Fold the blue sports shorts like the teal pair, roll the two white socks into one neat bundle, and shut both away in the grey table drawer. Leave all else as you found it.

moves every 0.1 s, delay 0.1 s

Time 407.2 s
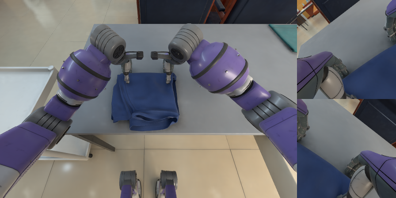C560 R523603344500599484500516599054t514512624i521582626m504579626r488579622e582572285 L480603344500599485500485401049t515486624i521422625m504421625r488418622e431583279 E500560

R501501497t500504500i500495500m500494500r500495500 L500501497t500496500i500505500m500505500r500505500
R501501497t501504500i500495500m500494500r500495500 L500500497t500496500i500504500m500505500r500505500
R500501497t501504500i500495500m500494500r500495500 L500500497t500496500i500504500m500505500r500505500
R500501496t500504500i500495500m500494500r500495500 L500501497i500504500m500505500r500505500
R500501496t500504500i500494500m500494500r500495500 L500501497t500496500i500504500m500505500r500505500
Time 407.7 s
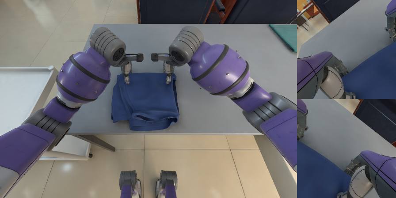C560 R524603342500599484500516599041t515516624i521575626m504571626r488572622e583573284 L480603343500599485500485401038t515481624i521428625m504428625r488425622e431584278 E500560

R500501497t500504500i500494500m500494500r500495500e503498500 L500501497i500504500m500505500r500505500
R500501497t500505500i500494500m500494500r500495500 L500501496t500496500i500504500m500505500r500506500
R500501497t500505500i500494500m500494500r500495500 L500501496t500496500i500504500m500505500r500505500
R500501496t500505500i500494500m500494499r500495500 L500500497t500496500i500505500m500505500r500506500
R500501496t500506500i500493500m500493499r500495500 L500500497t500496500i500505500m500505500r500506500
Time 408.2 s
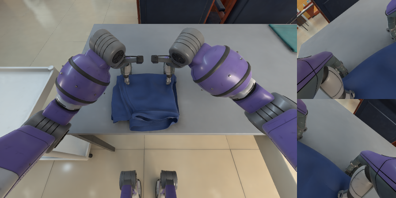C560 R524603340500599484500516599028t515521625i521566626m504563626r488564622e584573283 L480603341500599485500485401026t515476624i521434625m504436625r488434622e430584277 E500560

R500500497t500506500i500493500m500493500r500495500 L500500497t500495500i500505500m500505500r500506500
R500500497t500507500i500493500m500494500r500495500 L500500497t500495500i500506500m500505500r500506500
R500500497t500507499i500492499m500494499r500495500 L500499496t500495500i500506500m500506500r500506500
R500500496t500508499i500491499m500493499r500495500 L500499496t500494500i500507500m500506500r500506500
R500500496t500503499i500491499m500493499r500494500 L500499497t500494499i500507499m500506499r500506499
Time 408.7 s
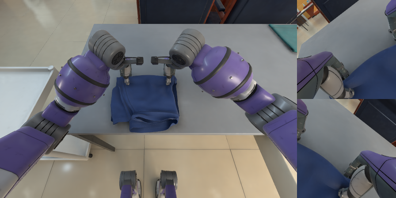C560 R523603339500599484500516599017t515525625i521558626m504556626r488557622e585573283 L480603339500599485500485401017t515472625i521440626m504442626r488442622e430585277 E500560

R501500497i500492499m500494499r500494500 L500499497t500493499i500508499m500507499r500506499
R501500498i500492498m500493499r500494500 Lt500493499i500508499m500506499r500506500
R500500499t500505500i500496499m500498499r500493499 Lm500506500r500505500
Rt502522495i499489496m501495497 Lt500498500i500508499m500506500r500505500
Rt504539485i498480490m501490494 Lt500495499i500505499m500502499
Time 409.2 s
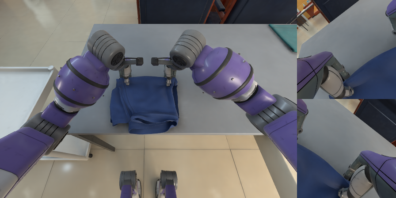C560 R524602338500599484500516599010t515526625i521551626m504550625r487549622e585573282 L480602338500599485500485401008t515471625i521446626m503449627r487450622e430585276 E500560

Rt506548475i497473485m501486492 Lt502477493i499513495m501506496
Lt504460483i497521490m502511493r500502499
Rt506546476m502486493 Lt507451473i496528485m502515492
Rt506546476i497474486r502493496 Li496527485
Rt506547475i497473485m501485492
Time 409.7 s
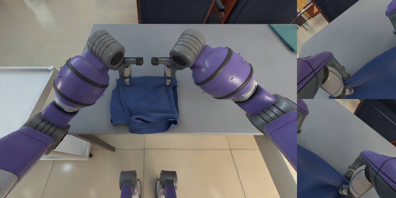C560 R524602338500599484500516599005t515529624i521548625m503549625r488548622e585573283 L480602338500599485500485401004t515468625i522450626m504450626r487451622e430585277 E500560

Rt506548475m502485492r501494497 Lt507452473i496528484m501515491
Rt506549474r500496498 Lm502516491
hold
Rt506550474r501496498
R500501500 L500500500
R500498501 L500498500
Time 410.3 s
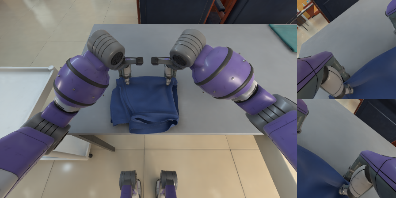C560 R524602338500599484500516599005t515528625i521548625m504548626r488547621e585573283 L480602338500599485500485401003t515468625i521450626m505450626r487451622e430585277 E500560

R500494501501500500500 L500494501
R500489502 L500489502
R501485502 L500485502501500500500
R500484502501500500500 L500484501
R500484501 L500484501501500500500e499492508
